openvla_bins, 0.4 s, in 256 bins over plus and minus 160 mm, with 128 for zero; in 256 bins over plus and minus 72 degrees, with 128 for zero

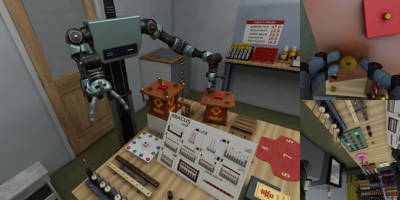R -172 55 707, 35 94 -1, 86 -32 39, 126, tips 0 -75 146, 12 74 147, -12 74 147. L 442 -70 1209, 8 85 52, -58 46 -67, 32, tips 0 25 146, 12 -24 146, -12 -24 147. Base. Camera 795, -8 -85 -52

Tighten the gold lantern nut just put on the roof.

128 128 128 128 128 128 255 128 128 128 128 128 128 128 128 128 130 128 128 121 60 87 43 128 123 128 128 131 128 128 132 128 128 128 128
